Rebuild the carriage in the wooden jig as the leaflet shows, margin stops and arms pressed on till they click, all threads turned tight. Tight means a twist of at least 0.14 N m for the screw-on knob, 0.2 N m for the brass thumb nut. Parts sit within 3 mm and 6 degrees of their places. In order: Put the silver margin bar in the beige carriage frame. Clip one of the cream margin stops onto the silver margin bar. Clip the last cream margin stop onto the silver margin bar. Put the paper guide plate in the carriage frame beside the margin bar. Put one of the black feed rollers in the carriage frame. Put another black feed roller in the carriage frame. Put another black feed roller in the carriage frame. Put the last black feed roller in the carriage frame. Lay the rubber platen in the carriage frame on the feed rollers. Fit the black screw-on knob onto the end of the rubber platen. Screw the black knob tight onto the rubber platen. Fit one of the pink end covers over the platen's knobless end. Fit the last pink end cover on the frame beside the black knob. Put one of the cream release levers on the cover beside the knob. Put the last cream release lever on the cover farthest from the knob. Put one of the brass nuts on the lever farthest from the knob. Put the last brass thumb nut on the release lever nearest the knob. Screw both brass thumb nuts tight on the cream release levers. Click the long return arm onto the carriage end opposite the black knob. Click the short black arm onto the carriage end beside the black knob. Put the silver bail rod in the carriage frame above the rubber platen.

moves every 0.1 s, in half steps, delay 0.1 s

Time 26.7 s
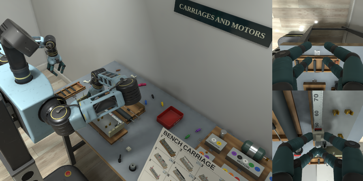C541 R445734499478595520429499429015t519486630i519517630m481505630r481495630e496654428 L376730558500600500570500571023t519520631i519481631m481480631r481519631e305665529

R500508497t500519491i500468482m500472480r500528480
Rt500517493i500470485m500474483r500526483
Rt500521490i500465480m500470478r500530478
R500500497t500527485i500459471m500463468r500537468
hold
Rm500464469r500536469
Rt500526486
hold
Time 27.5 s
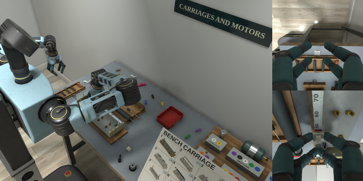C541 R445735499478595520429499429015t518486630i519517630m481505630r481495630e496655428 L376730558500600500570500571023t519520631i519481631m481480631r481519631e305665529

hold
R500504497t500529483i500455466m500460463r500540463
R501508498t500533479i500452459m500458456r500542456
R501512498t500535475i500450453m500456450r500544450
R501514498
R500516497t500534476
R501518496t500534477
hold
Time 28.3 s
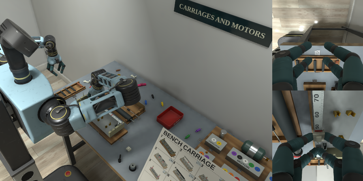C541 R445735499478595520429499429014t518487629i519517630m481504630r481496630e496655428 L375730558500600500570500571023t519520631i519481631m481480631r481519631e305665529

Rt501534476i500450454
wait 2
R501506496t500520490i500468482m500471479r500529479
R501500496t499500500i500501500m500499500r500499500
R503498497t499498500i500502500m500502500r500498500
R503494497t500496500i500504500m500504500r500496500
